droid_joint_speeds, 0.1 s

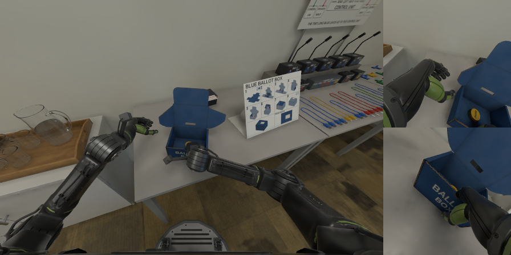R joints 42 18 -71 113 8 -94 70, 427 4 16, 6 1 -100, 100 7 6, 0, tips 15 36 124, 21 52 125, 3 50 124, -12 47 121, -27 50 110. L joints 16 40 -19 133 17 -70 95, 492 173 167, 48 -62 -62, -82 -58 -5, 41, tips 15 -19 124, 21 -75 125, 4 -75 126, -12 -75 122, -27 -77 109. Torso joints 362. Base. Head 0 46. Camera 102 1 572, 69 0 -72, 0 -100 0

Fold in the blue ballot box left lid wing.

[0.00, 0.00, 0.00, 0.00, 0.00, 0.00, 0.00, 0.87, 0.001, -0.069, 0.001, 0.000, 0.073, 0.006, -0.007, 0.092, 0.011, -0.006, 0.096, -0.001, 0.000, 0.095, 0.000, 0.00, 0.00, 0.00, 0.00, 0.00, 0.00, 0.00, 0.58, 0.000, 0.000, 0.000, 0.000, 0.000, 0.000, 0.000, 0.000, 0.000, 0.000, 0.000, 0.000, 0.000, 0.000, 0.000, 0.000, 0.000, 0.000, 0.00, 0.00, 0.00]
